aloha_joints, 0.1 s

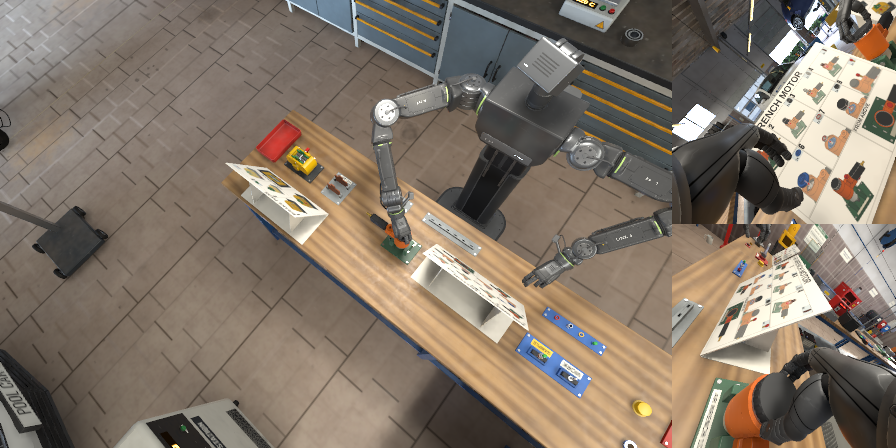R joints 96 40 -125 93 109 -23 -23, 535 -124 174, 0 -1 -100, 47 88 -1, 52, tips 11 6 105, 21 71 105, 5 71 105, -8 34 51, -17 33 46. L joints 43 98 -79 130 -5 -19 78, 413 341 217, 34 0 -94, -87 38 -31, 34, tips 12 -16 104, 20 -62 106, 6 -62 105, -9 -34 55, -18 -33 50. Torso joints 918. Base. Camera 967 95 1548, -20 -31 -93, -65 76 -12
[0.747, 1.719, -1.381, 2.275, -0.084, -0.333, 1.356, 0.42, 0.012, -0.016, 0.104, 0.020, -0.062, 0.106, 0.006, -0.062, 0.105, -0.009, -0.034, 0.055, -0.018, -0.033, 0.050, 1.667, 0.700, -2.189, 1.632, 1.902, -0.393, -0.410, 0.65, 0.011, 0.006, 0.105, 0.021, 0.071, 0.105, 0.005, 0.071, 0.105, -0.008, 0.034, 0.051, -0.017, 0.033, 0.046, 0.918, 0.000, 0.000, 0.000]

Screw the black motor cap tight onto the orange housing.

[0.747, 1.721, -1.380, 2.276, -0.082, -0.332, 1.355, 0.42, 0.012, -0.016, 0.104, 0.020, -0.062, 0.106, 0.006, -0.062, 0.105, -0.009, -0.034, 0.055, -0.017, -0.033, 0.050, 1.856, 0.583, -2.488, 1.717, 1.542, -0.160, 0.262, 0.47, 0.015, 0.028, 0.102, 0.019, 0.058, 0.104, 0.005, 0.060, 0.103, -0.008, 0.034, 0.049, -0.017, 0.033, 0.044, 0.917, 0.000, 0.000, 0.000]
